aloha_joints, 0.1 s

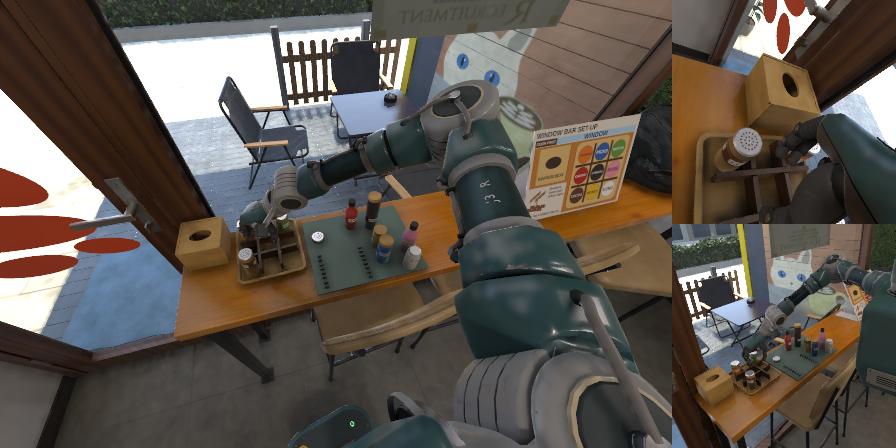R joints 98 33 -124 96 75 -24 27, 577 -25 1065, 1 1 -100, 68 73 1, 50, tips 15 14 125, 24 79 126, 6 79 125, -10 41 64, -22 40 58. Torso joints 892. Base. Head -25 50. Camera 125 -35 1609, 58 -27 -77, -42 -91 0
[1.707, 0.585, -2.167, 1.670, 1.316, -0.415, 0.463, 0.52, 0.015, 0.014, 0.125, 0.024, 0.079, 0.126, 0.006, 0.079, 0.125, -0.010, 0.041, 0.064, -0.022, 0.040, 0.058, 0.892, 0.000, 0.000, 0.000, -0.433, 0.871]

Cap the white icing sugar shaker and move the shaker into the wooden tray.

[1.629, 0.700, -2.079, 1.598, 1.698, -0.442, -0.139, 0.52, 0.015, 0.014, 0.125, 0.024, 0.079, 0.126, 0.006, 0.079, 0.125, -0.010, 0.041, 0.065, -0.021, 0.040, 0.059, 0.891, 0.000, 0.000, 0.001, -0.433, 0.871]
